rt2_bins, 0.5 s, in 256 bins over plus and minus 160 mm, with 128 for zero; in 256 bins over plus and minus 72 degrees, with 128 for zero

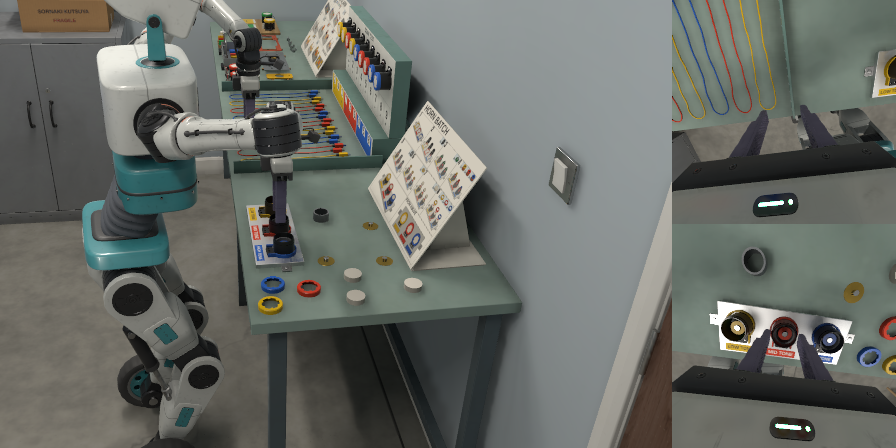R 317 -193 69, 0 0 -100, -14 -99 0, 50. L 330 194 131, 0 0 -100, -13 -99 0, 60. Base. Camera -80 -1683 937, 30 81 -50, 95 -32 5

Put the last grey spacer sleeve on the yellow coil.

0 184 152 136 128 128 128 139 128 128 128 128 128 128 135 128 128 128
